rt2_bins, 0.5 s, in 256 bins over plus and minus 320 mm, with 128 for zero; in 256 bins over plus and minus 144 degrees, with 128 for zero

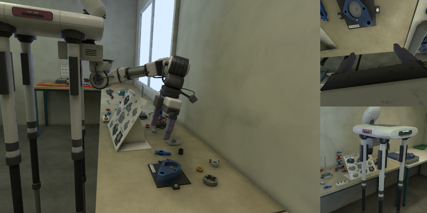R 413 -516 231, -19 5 -98, 4 -100 -6, 110. Base. Camera 188 -1115 456, 34 92 -22, 94 -33 7

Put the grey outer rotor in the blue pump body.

0 188 117 80 126 123 130 0 128 128 128
